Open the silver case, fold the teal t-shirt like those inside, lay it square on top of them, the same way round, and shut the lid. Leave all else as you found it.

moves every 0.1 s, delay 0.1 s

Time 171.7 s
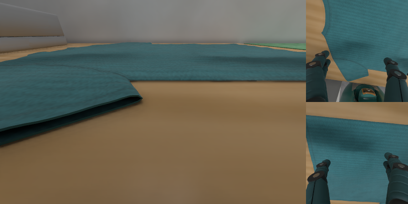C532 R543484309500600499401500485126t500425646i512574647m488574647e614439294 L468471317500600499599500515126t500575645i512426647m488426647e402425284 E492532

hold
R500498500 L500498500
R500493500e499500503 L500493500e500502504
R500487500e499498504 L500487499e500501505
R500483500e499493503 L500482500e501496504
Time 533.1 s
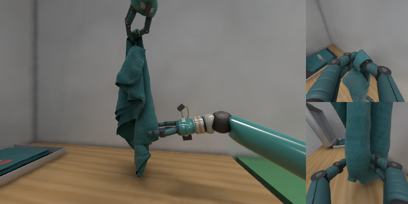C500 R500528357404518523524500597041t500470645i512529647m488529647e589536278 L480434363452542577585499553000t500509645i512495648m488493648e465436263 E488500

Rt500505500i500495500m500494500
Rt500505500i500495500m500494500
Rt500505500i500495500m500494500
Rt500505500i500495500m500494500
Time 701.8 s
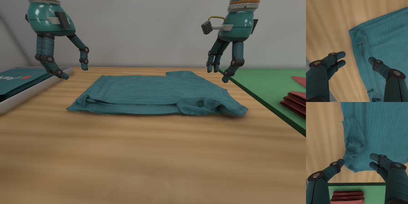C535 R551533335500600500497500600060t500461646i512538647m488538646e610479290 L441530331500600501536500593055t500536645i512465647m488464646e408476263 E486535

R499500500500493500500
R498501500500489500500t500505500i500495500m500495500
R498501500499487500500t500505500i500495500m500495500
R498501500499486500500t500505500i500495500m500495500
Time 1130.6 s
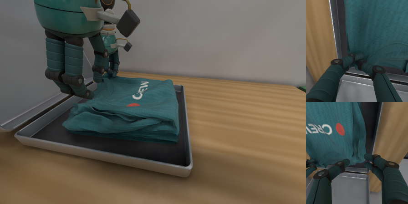C534 R469525300477596515487513402034t500474645i512525647m488525647e556469282 L457542359487598515485513402000t500499644i512507641m488490648e417475293 E508534

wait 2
Lt500478484i500508494m500526486
Lt500495494i500494501m500512493
L500500501t500516500i500482503m500495497
Lt500523502i500475505m500489498
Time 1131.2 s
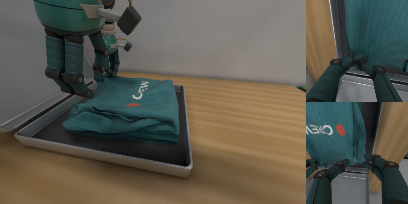C534 R469525300477596515487513402034t500474645i512525647m488525647e556469282 L457542359487598515485513402000t500502641i512505640m488489646e417475294 E508534

Lt500526504i500476506m500487500
hold
Lt500507501i500488502m500496500
hold
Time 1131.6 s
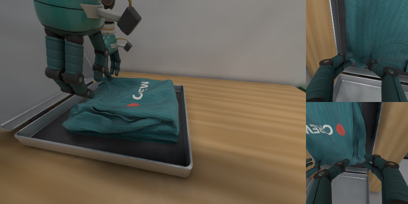C534 R469525300477596515487513402034t500474645i512525647m488525647e556469282 L457542360487598515485513402027t500524646i512482646m488478647e417475294 E508534

Lt500498500m500501500
L500501500
L500501501
hold
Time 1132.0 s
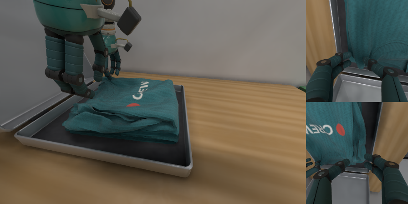C534 R469525300477596515487513402034t500474645i512525647m488525647e556469282 L457542360487598515485513402027t500522646i512479646m488479647e417475294 E508534

L500500501
L500500501
L500501501
L499501501
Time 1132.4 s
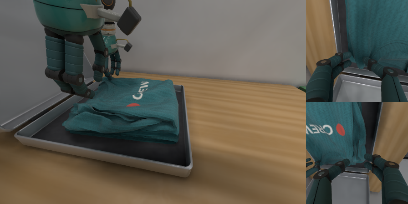C534 R469525300477596515487513402034t500474645i512525647m488525647e556469282 L457542360488598515485513402026t500522646i512479646m488479647e418475294 E508534

hold
hold
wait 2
L500496500
L500492500
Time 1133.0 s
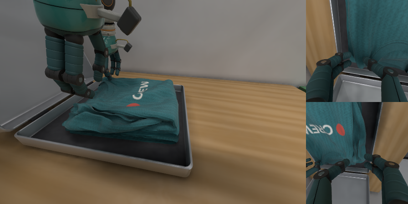C534 R469525300477596515487513402034t500474645i512525647m488525647e556469282 L457542360487598515485513402026t500522646i512479646m488479647e417475294 E508534

L501488500
L501488500
L501487500500499500500
L502487499500498500500
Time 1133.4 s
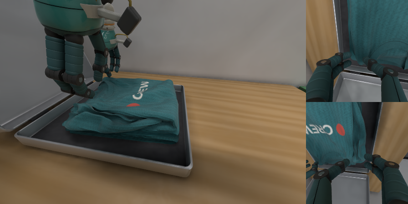C534 R469525300477596515487513402034t500474645i512525647m488525647e556469282 L457538360487598515485513402026t500522646i512479646m488479647e417472294 E508534

L503487498500497500500
L505487497500497500500
L507487496501497500500
L509487495501497500500
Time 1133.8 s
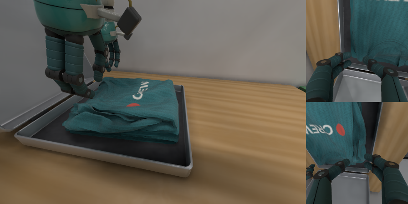C534 R469525300477596515487513402034t500474645i512525647m488525647e556469282 L459531359487598515490514402026t500522646i512479646m488479647e418469294 E508534

L510488494500497501500
L511489493500497501500
L512491493501497500500
L511492492
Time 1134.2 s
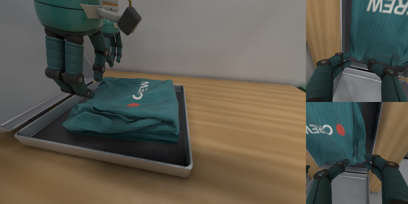C534 R469525300477596515487513402034t500474645i512525647m488525647e556469282 L463527357485598515493514401026t500522646i512479646m488479647e419467294 E508534

L510493493500498500500
L509495495
L506497497500499500500
hold
